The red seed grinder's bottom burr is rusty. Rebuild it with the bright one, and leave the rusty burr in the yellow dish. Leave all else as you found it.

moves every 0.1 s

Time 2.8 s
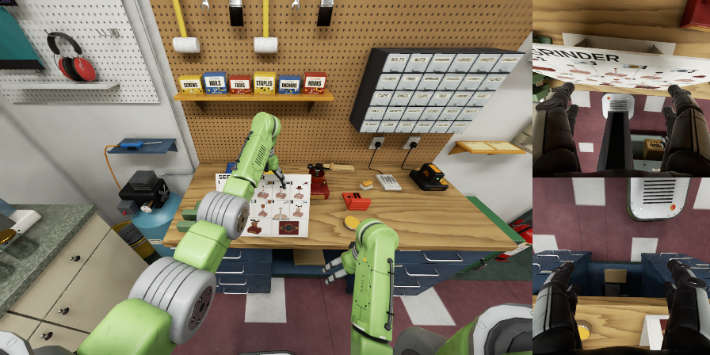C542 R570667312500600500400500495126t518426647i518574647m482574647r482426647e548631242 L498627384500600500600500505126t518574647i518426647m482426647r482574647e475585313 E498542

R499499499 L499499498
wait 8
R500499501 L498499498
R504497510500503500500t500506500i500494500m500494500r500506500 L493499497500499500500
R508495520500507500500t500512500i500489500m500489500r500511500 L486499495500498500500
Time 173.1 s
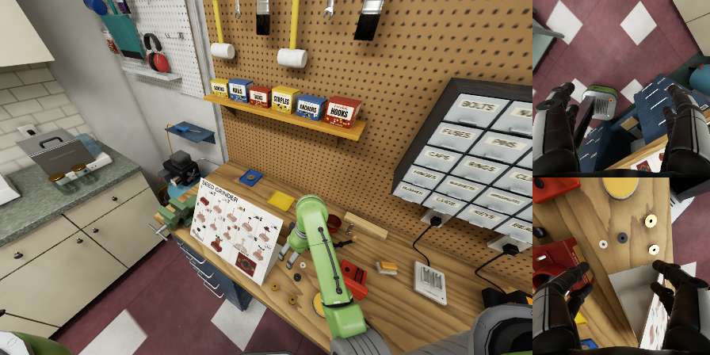C542 R528657329495600505425499434088t518447647i518551647m482553647r482448647e547622256 L332637257500600500480500598126t518574647i518426647m482426647r482574647e405599246 E498542

R530471533509510506500t500500499i500499500r500501500
R530473533511511507500t500508500i500493500m500493500r500507500
R528477532512511507500t500503500i500501500m500500499r500499500
R527480530513511507500t500501500
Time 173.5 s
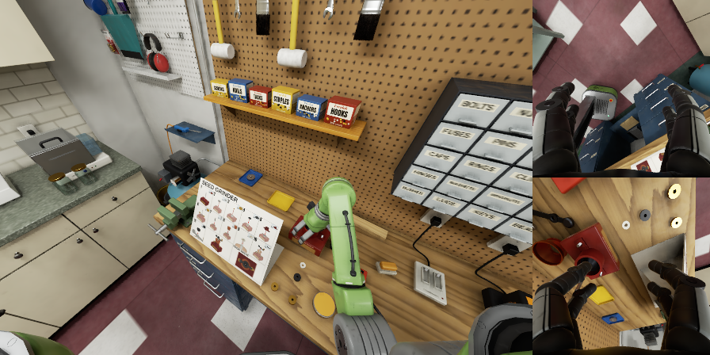C542 R539647342488598517417499445080t518450647i518547647m482548647r482453647e549620263 L332637257500600500480500598126t518574647i518426647m482426647r482574647e404598246 E498542

R526482530514511507500
R526484530514510506500
R522488527511508505500
R518492521508505503500
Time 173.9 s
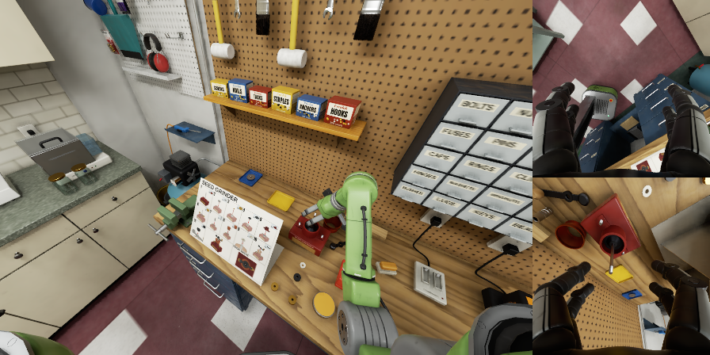C542 R550639357482591538409499458085t518449647i518550647m482551646r482449647e553622268 L332637257500600500480500598126t518574647i518426647m482426647r482574647e404598246 E498542

R510496511504503501500
hold
hold
R500500498501500500500
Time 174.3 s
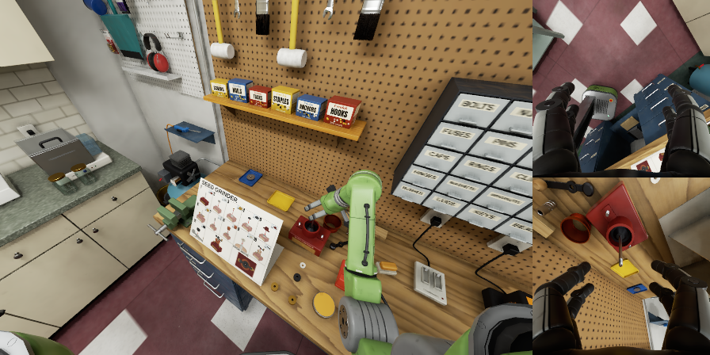C542 R552638360482589541408499461085t518449647i518550647m482551646r482449647e553622270 L332637257500600500480500598126t518574647i518426647m482426647r482574647e404598245 E498542

R501500499
hold
hold
R501504499e500502499 L502503499e500504500
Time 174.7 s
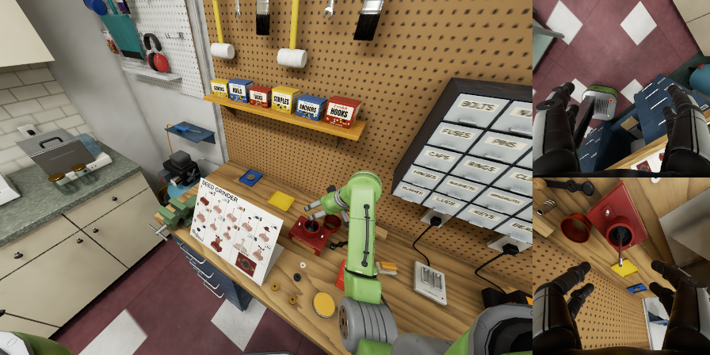C542 R552638361482589542408500461085t518449647i518550647m482551646r482449647e554623270 L332637257500600500480500598126t518574647i518426647m482426647r482574647e404599246 E498542

R501510499e500509499 L501510499e500511500
R501518498e500517499 L501518499e500518500
R501524499e500522499 L501523499e500523500
R501526499e500524499 L501525499e500525500
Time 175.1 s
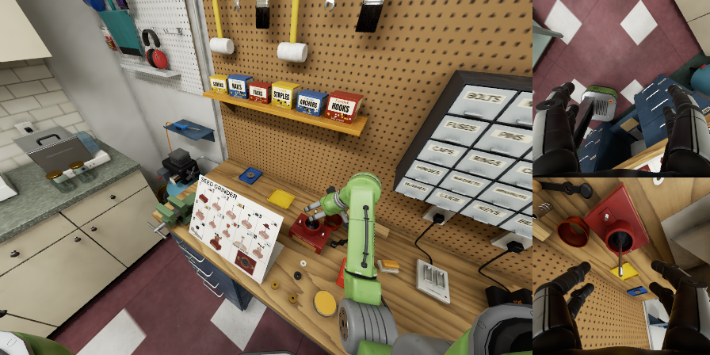C542 R552639361482589542408500461085t518449647i518550647m482551646r482449647e553623269 L332638257500600500480500598126t518574647i518426647m482426647r482574647e404599246 E498542

R501524499e500524500 L501524499e500525500
R501523499e500523500 L501522499e500524500
R501522499e500523500 L501522499e500523500
R501522499e500523501 L501521499e500522500
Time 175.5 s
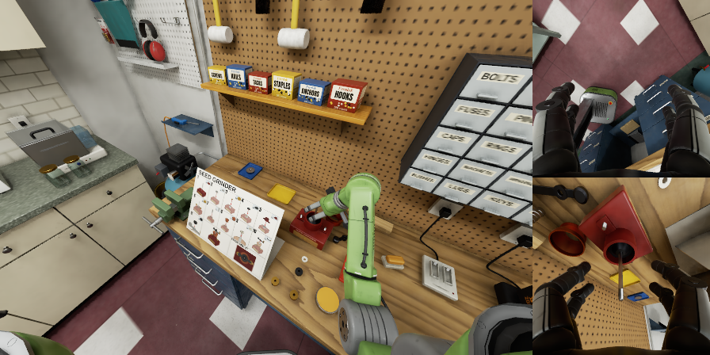C542 R552640360482589542408500461085t518449647i518550647m482551646r482449647e553624269 L332638257500600500480500598126t518574647i518426647m482426647r482574647e404601246 E498542

R501522499e500523501 L501521499e500522500
R501521499e500522501 L501521499e500522500
R501520499e500521501 L501519499e500521500
R501514499e500518502 L501514499e500517500
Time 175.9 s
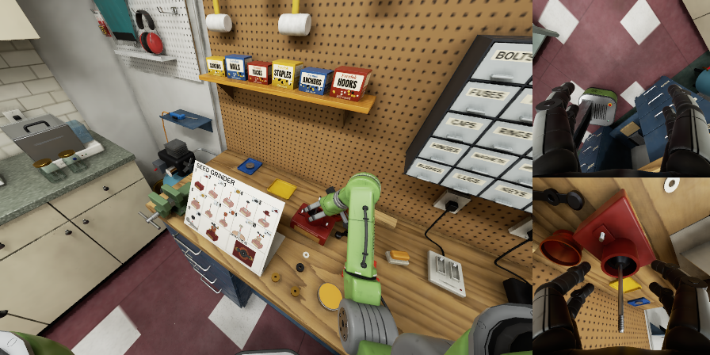C542 R552640361482589542408500461085t518449647i518550647m482551646r482449647e553623269 L332638257500600500480500598126t518574647i518426647m482426647r482574647e404600246 E498542

R502507499e500510502 L501507499e499510501
hold
R501500499
hold
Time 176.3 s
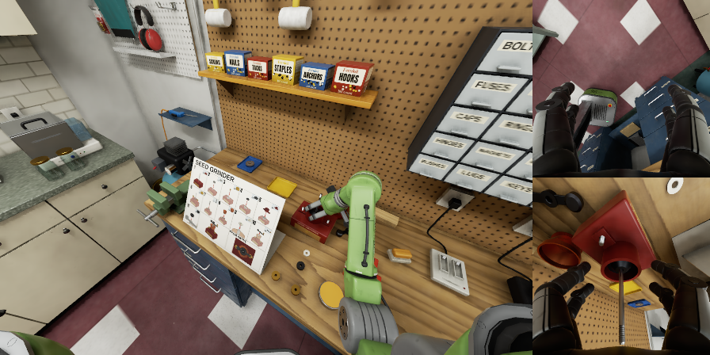C542 R552638361482589542408500461085t518449647i518550647m482551646r482449647e554623269 L332637257500600500480500598126t518574647i518426647m482426647r482574647e404599246 E498542

hold
R499507502 L501499499
R497515506
R497517507
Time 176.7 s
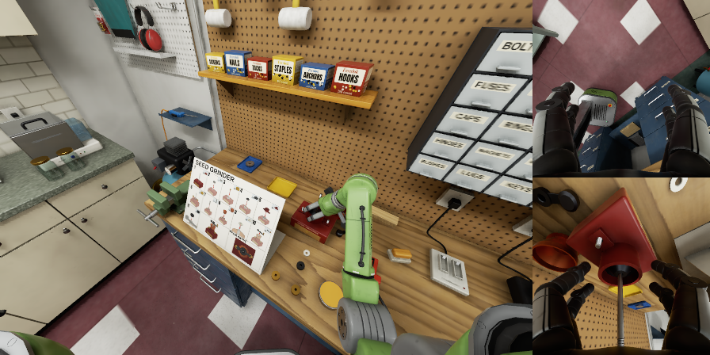C542 R551643362482589541408500461085t518449647i518550647m482551646r482449647e553624270 L332637257500600500480500598126t518574647i518426647m482426647r482574647e404599246 E498542

R498514506
R499512505
R499511504
R500506502
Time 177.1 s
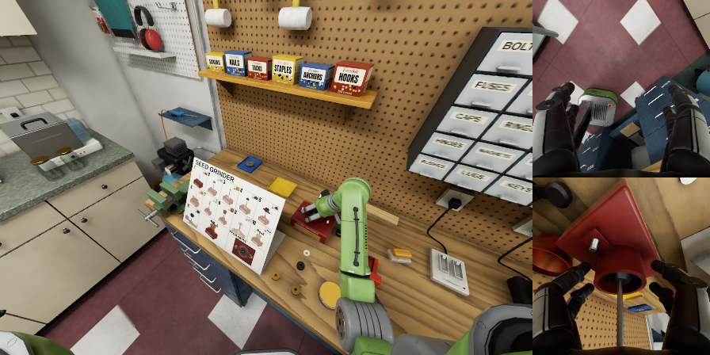C542 R550648365482589541408500461085t518449647i518550647m482551646r482449647e553626270 L332637257500600500480500598126t518574647i518426647m482426647r482574647e404599246 E498542

R500502500
R501500499
Rt500503500i500498500m500496501r500502500
Rt500509500i500492500m500491501r500507500
Rt500512500i500489500m500488500r500511500
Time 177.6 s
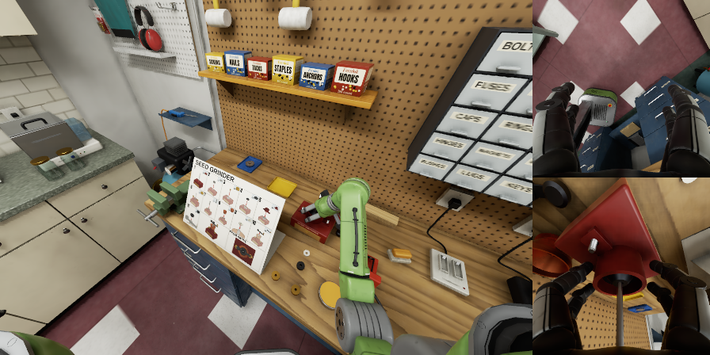C542 R550648365482589542408500461079t518453647i518548647m482548647r482451647e553627270 L332637257500600500480500598126t518574647i518426647m482426647r482574647e404599246 E498542

Ri500488500m500489500r500511500
Rt501500500i500495500m500496500r500510500
Rt500492500i500495500m500495500r500500499
Rt500503499i500495499m500494499r500505499
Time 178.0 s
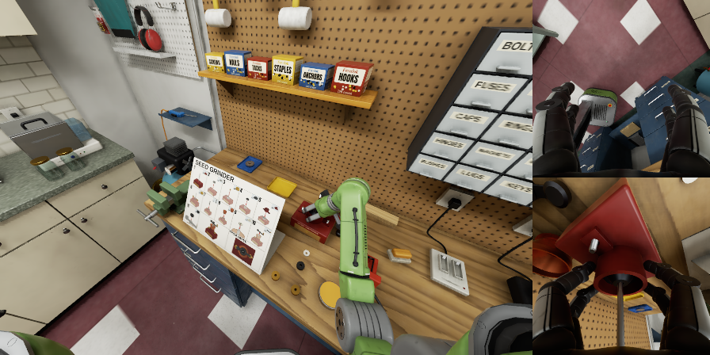C542 R550648365482589542408500461068t519455647i518539647m482539647r482459647e553627270 L332637257500600500480500598126t518574647i518426647m482426647r482574647e404599246 E498542

Rt500513498i500484497m500484497r500516497
Rt500521497i500475494m500476494r500526495
Rt500518497i500474494m500474494r500528494
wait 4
R501498498
hold
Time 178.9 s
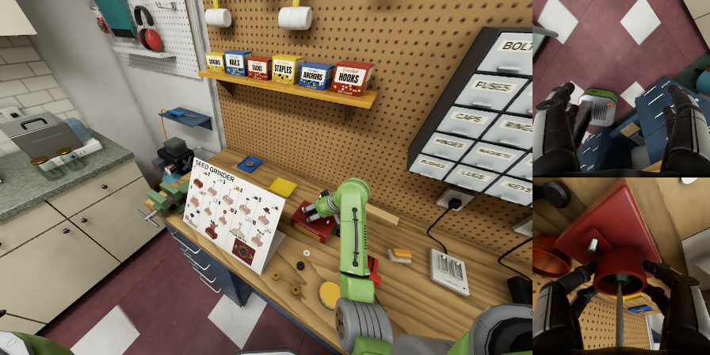C542 R550648364482589541408500461060t519460646i518536646m482536646r482461646e553626270 L332637257500600500480500598126t518574647i518426647m482426647r482574647e404599245 E498542

hold
hold
R501488499
R501477499
R501469499
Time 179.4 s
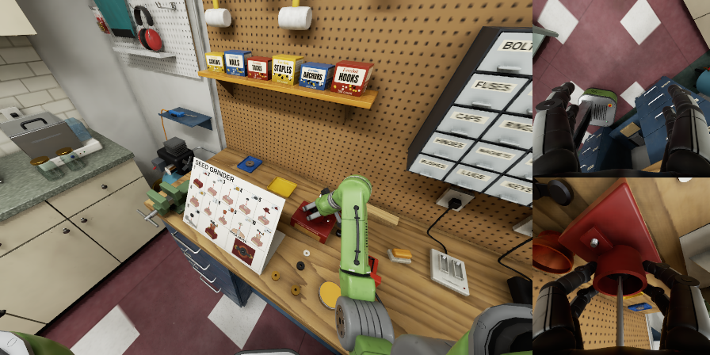C542 R550644364482589542408500461060t519460646i518536646m482536646r482460646e553625271 L332637257500600500480500598126t518574647i518426647m482426647r482574647e404599245 E498542

R501467499
R501466499
R501467499
R501468499
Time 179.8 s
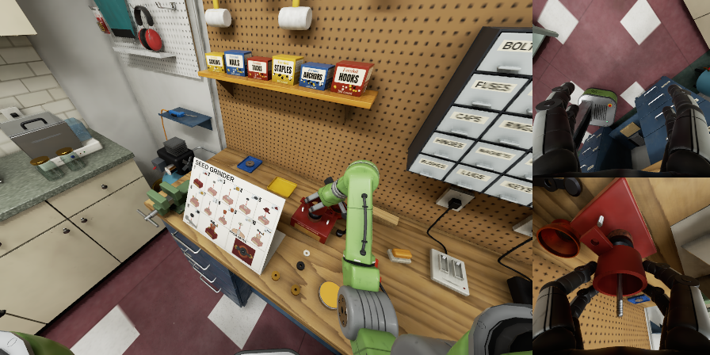C542 R550631364482589542408500461060t519460646i518536646m482536646r482461646e553618275 L332637257500600500480500598126t518574647i518426647m482426647r482574647e404599245 E498542

R502467499
R501467498
R501467498
R501467499
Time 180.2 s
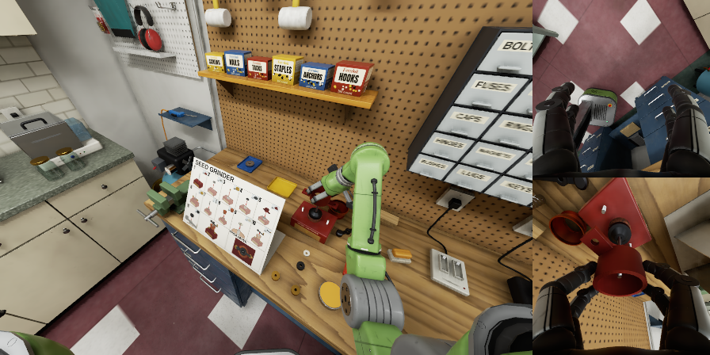C542 R550618364482589542408500461060t519460646i518536646m482536646r482460646e554609278 L332637257500600500480500598126t518574647i518426647m482426647r482574647e404599245 E498542

R502469500e502484513
R503473503
R506479508
R511489520500499500500
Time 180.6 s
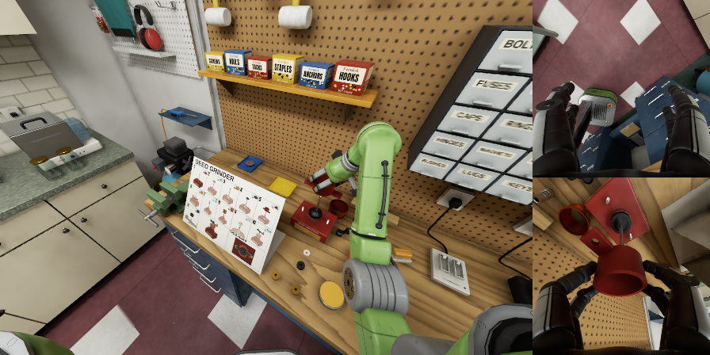C542 R551606366482589542408500461060t519460646i518536646m482536646r482461646e555602283 L332637257500600500480500598126t518574647i518426647m482426647r482574647e404599245 E498542

R516500533500498500500
R520512543501498500500
R521520547501497500500
R520528546501497500500
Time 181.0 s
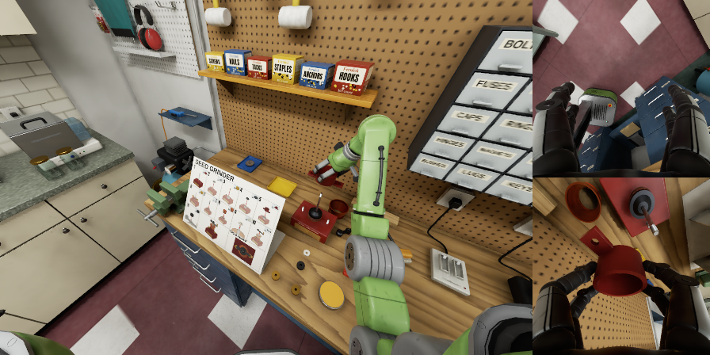C542 R557611383480590540410499457060t519460646i518536646m482536646r482460646e559600296 L332637257500600500480500598126t518574647i518426647m482426647r482574647e404599245 E498542

R518532543502497500500
R515539538502497499500
R512542534502497499500
R508548528502497500500
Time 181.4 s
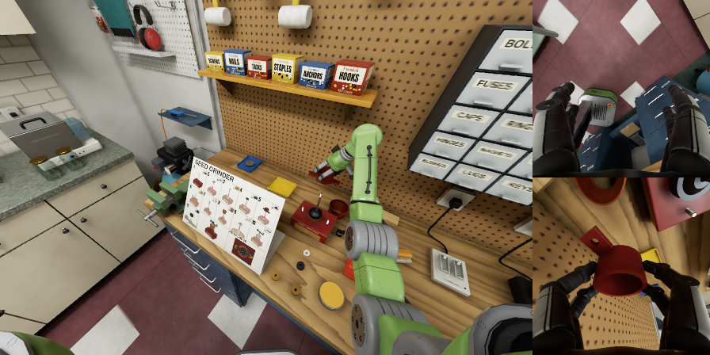C542 R563627400478590538412499453060t519460646i518536646m482536646r482460646e563602307 L332637257500600500480500598126t518574647i518426647m482426647r482574647e404599245 E498542

R505552522502497500500
R502556514501497499500
R500555508502498499500
R499548503
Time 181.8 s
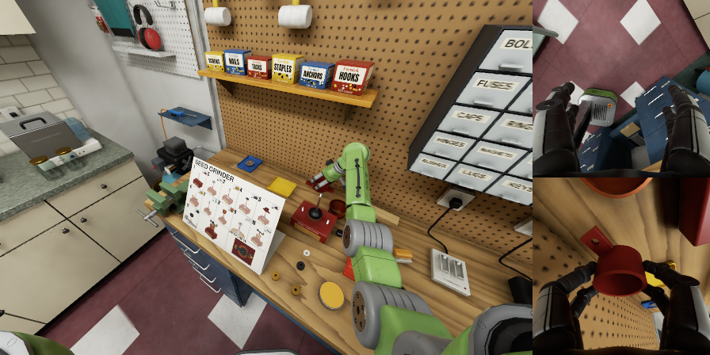C542 R564649408476590538414499449060t519460646i518536646m482536646r482460646e563607309 L332637257500600500480500598126t518574647i518426647m482426647r482574647e404599245 E498542

R499538499
R499524498501500499500
R500515498
R500506499
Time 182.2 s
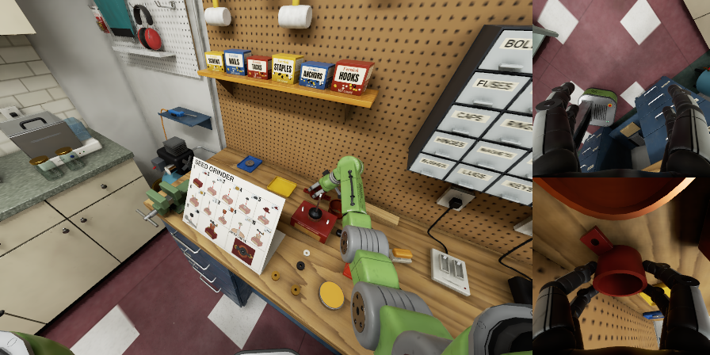C542 R563661408477589538414500449060t519460646i518536646m482536646r482460646e563611308 L332637257500600500480500598126t518574647i518426647m482426647r482574647e404599245 E498542

R501501498
hold
hold
R500499499t499513498i501481496m501481496r501520496
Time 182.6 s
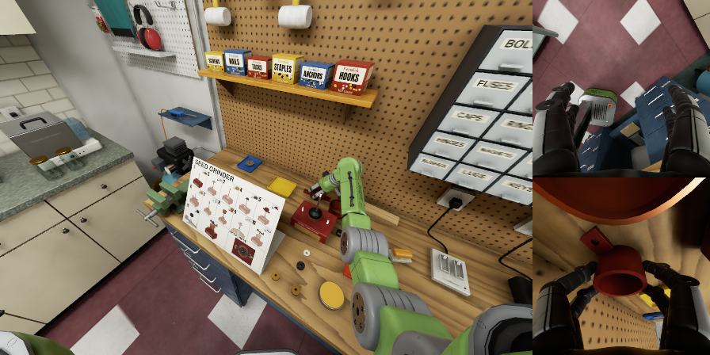C542 R564662408477589538414500449060t519460646i518536646m482536646r482460646e563612308 L332637257500600500480500598126t518574647i518426647m482426647r482574647e404599245 E498542

Rt500504499i500493499m500493499r500507499
Rt500499500i500501500m500501500r500499500
R501499498t500499500i500501500m500501500r500499500
Rt500499500i500502500m500502500r500499500
Rt500498500i500502500m500502500r500498500
Rt500495500i500507500m500507500r500495500
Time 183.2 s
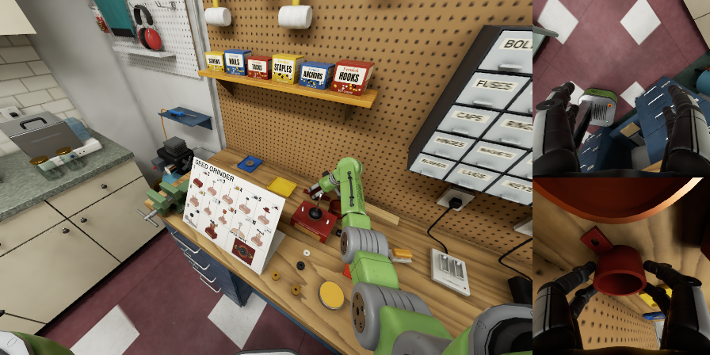C542 R563662408477589539414500449067t519457646i518540646m482539646r482457646e563612308 L332637257500600500480500598126t518574647i518426647m482426647r482574647e404599245 E498542

Rt500490500i500512500m500512500r500489500
Rt500493500r500492500
Rr500496500
hold
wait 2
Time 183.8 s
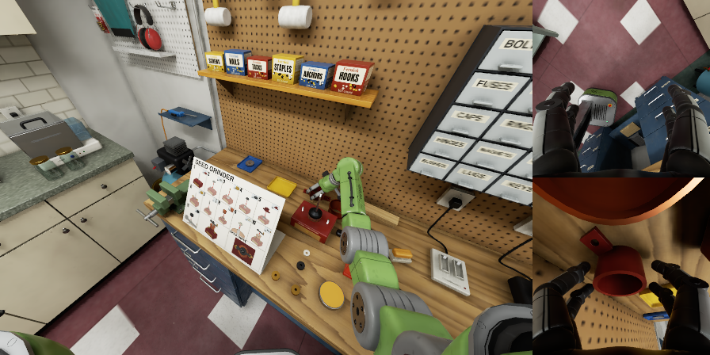C542 R563662408477589539414500449086t519449646i518551646m482551646r482449647e563612308 L332637257500600500480500598126t518574647i518426647m482426647r482574647e404599245 E498542

hold
R503490495
R506479490t500506500i500496500m500497500r500503500
R509470486t500508500i500494500m500494500r500505500
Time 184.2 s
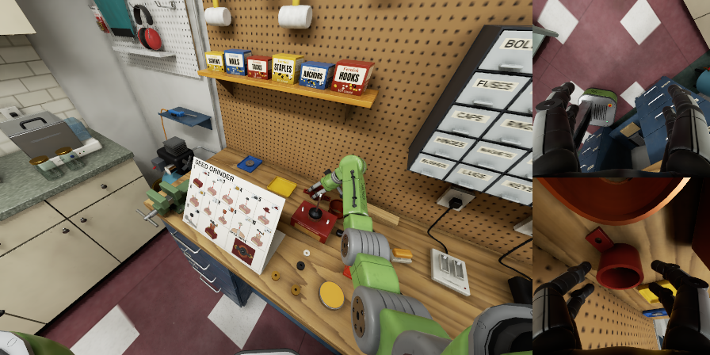C542 R565657406477589539414500449081t519452646i518549646m482549646r482450647e563612307 L332637257500600500480500598126t518574647i518426647m482426647r482574647e404599245 E498542

R510465483500500501500t500506500r500505500
R511458480500501501500t500502500i500494500m500495500r500505500
R511454476501503501500m500496500r500505500
R509452472501504501500
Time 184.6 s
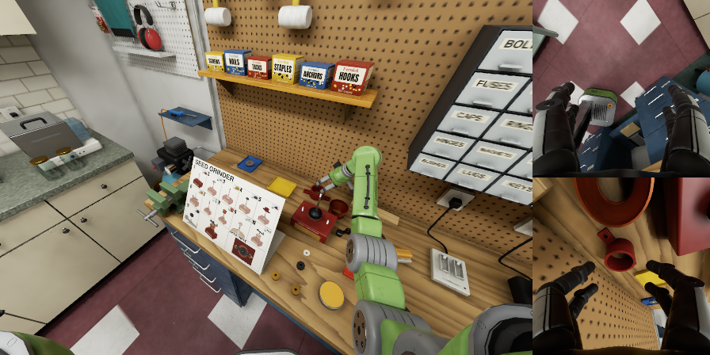C542 R569640397478588541413501452071t519456646i518543646m482543646r482456646e565611302 L332637257500600500480500598126t518574647i518426647m482426647r482574647e404599245 E498542

R507453468501504502500t500501500i500498500r500502500
R504455465501504502500t500506500i500491500m500491500r500508500
R501459462501505502500t500502500i500500501m500499500r500501500
R497464458502505502500i500502500m500501500
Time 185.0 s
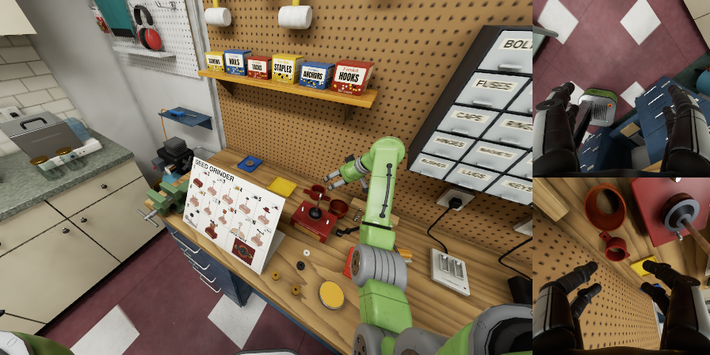C542 R570624385479587545410500457062t519460646i518538646m482538646r482461647e565610294 L332637257500600500480500598126t518574647i518426647m482426647r482574647e404599245 E498542

R491470454502505502500i500504500
R485480452501505501500
R480490452501505501500
R477502459501504502500
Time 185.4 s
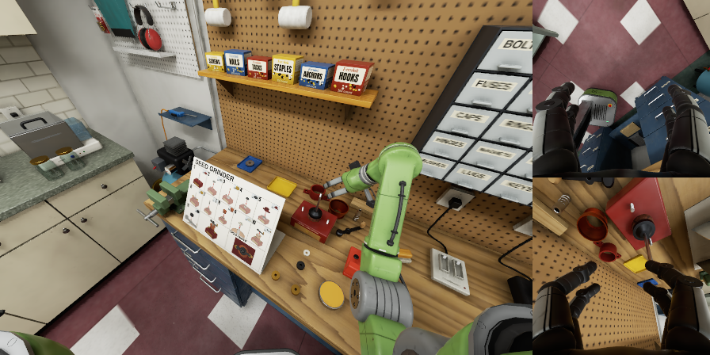C542 R563615364482584551406501465067t519458646i518542647m482541646r482459646e560612279 L332637257500600500480500598126t518574647i518426647m482426647r482574647e404599246 E498542

R476513468500504502500
R478524480500503501500
R480533491500503501500
R483540504501503501500
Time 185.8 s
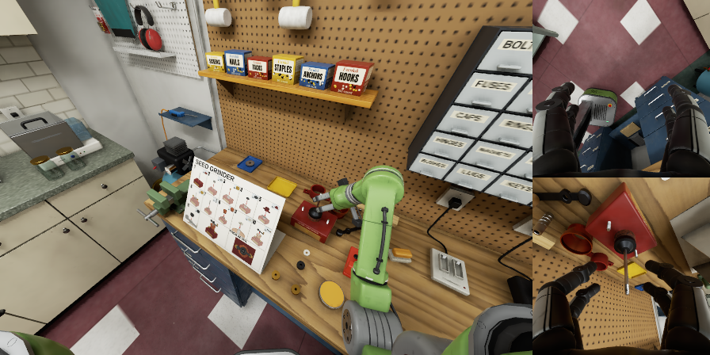C542 R554625358484583553404500470067t519458646i518542647m482542646r482458646e554621267 L332637257500600500480500598126t518574647i518426647m482426647r482574647e404599246 E498542

R486542512501503501500
R491534514
R495523511e498513503 Le500499500
R498512506
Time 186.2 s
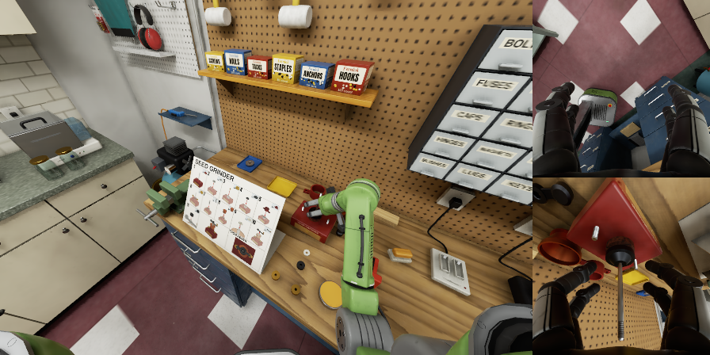C542 R550637362484583553404500472068t519458646i518542647m482542646r482458646e552628266 L332636257500600500480500598126t518574647i518426647m482426647r482574647e404598246 E498542

R500505502
hold
hold
hold
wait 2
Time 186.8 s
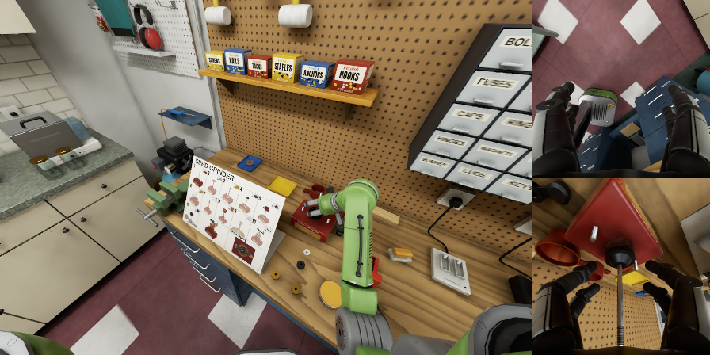C542 R550638363484583554404500472068t519458646i518542647m482542646r482458646e552629266 L332636257500600500480500598126t518574647i518426647m482426647r482574647e404598246 E498542

R500505503
R500511506501501500500
R499513508
R499511507
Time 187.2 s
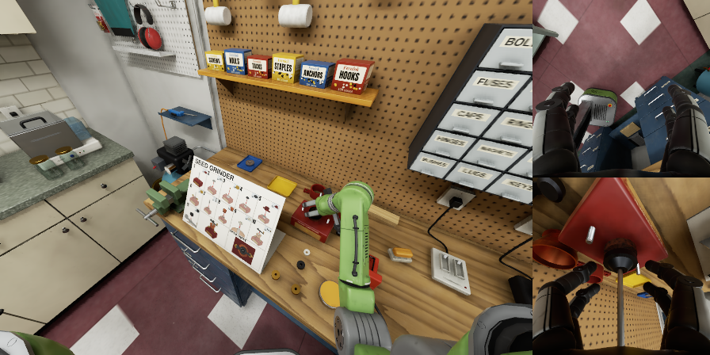C542 R549642366485583554404500473068t519458646i518542647m482542646r482458646e552630267 L332636257500600500480500598126t518574647i518426647m482426647r482574647e404598246 E498542

R499509506
R499509504
R500505502
hold
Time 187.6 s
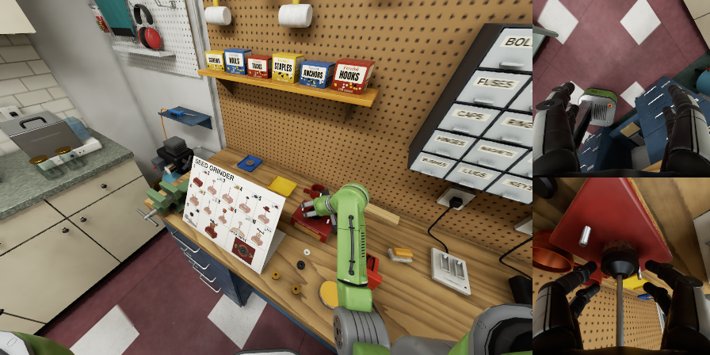C542 R549645368485583554404500473068t519458646i518542647m482542646r482458646e552631267 L332636257500600500480500598126t518574647i518426647m482426647r482574647e404598246 E498542

hold
Rt500503500i500497500m500497500r500503500
R501500499t500508500i500492500m500492500r500508500
Rt500512500i500488500m500488500r500512500
Rt500512500i500488500m500488500r500512500
